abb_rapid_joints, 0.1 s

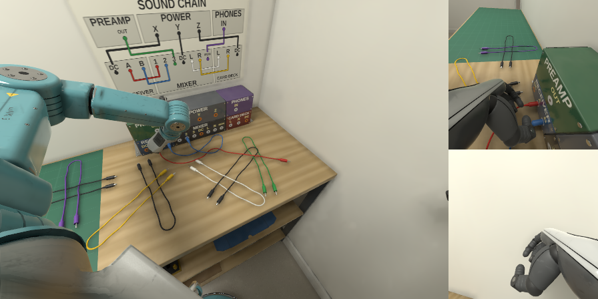R joints 22 10 13 140 16 -80 51, 524 -275 241, 67 47 -58, 71 -63 31, 11, tips 18 29 106, 18 65 107, 6 44 74. L joints 107 62 -121 107 66 -93 -138, 462 469 71, 55 39 -74, 82 -40 41, 12, tips 17 -28 106, 17 -66 108, 7 -44 74. Torso joints 275. Base. Head 28 45. Camera 153 38 512, 62 33 -71, 47 -88 0
T_ROB_R: MoveAbsJ [22.3,9.8,13.0,139.5,16.2,-80.3,51.0], vmax, fine, tool0;
T_ROB_R: g_MoveTo 10.8;
T_ROB_R: Set_thumb [17.5,28.7,106.0];
T_ROB_R: Set_index [17.5,65.4,107.4];
T_ROB_R: Set_middle [6.3,43.5,74.3];
T_ROB_L: MoveAbsJ [107.2,62.4,-121.2,107.3,65.7,-93.1,-138.3], vmax, fine, tool0;
T_ROB_L: g_MoveTo 11.8;
T_ROB_L: Set_thumb [17.1,-27.9,106.4];
T_ROB_L: Set_index [17.4,-65.7,107.7];
T_ROB_L: Set_middle [6.5,-43.8,73.6];
Set_torso [274.8];
Set_base [0.0,0.0,0.0];
Set_head [28.1,45.0];

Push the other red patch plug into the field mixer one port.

T_ROB_R: g_MoveTo 11.4;
T_ROB_R: Set_thumb [17.5,28.5,106.1];
T_ROB_R: Set_index [17.5,65.5,107.3];
T_ROB_R: Set_middle [6.2,43.4,74.7];
T_ROB_L: MoveAbsJ [105.5,62.4,-118.8,112.0,61.8,-90.0,-124.2], vmax, fine, tool0;
T_ROB_L: g_MoveTo 11.3;
T_ROB_L: Set_thumb [17.1,-27.2,106.8];
T_ROB_L: Set_index [17.4,-65.6,107.6];
T_ROB_L: Set_middle [6.5,-43.1,73.1];
Set_head [28.0,45.0];
